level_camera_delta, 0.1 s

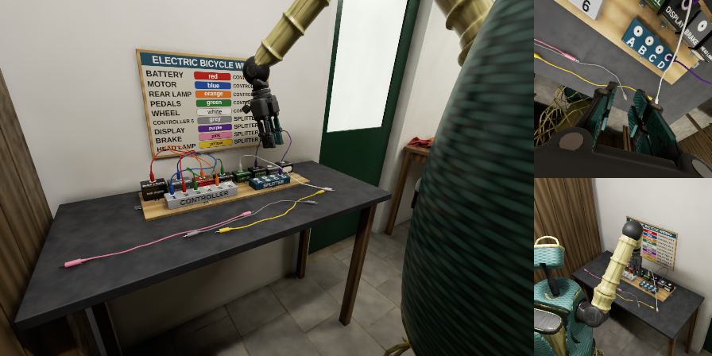R 25 188 817, 26 96 -6, 65 -13 75, 30. Base. Camera 408, 1 37 93, 100 -3 0

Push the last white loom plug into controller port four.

R548518507488493485501 B500500500
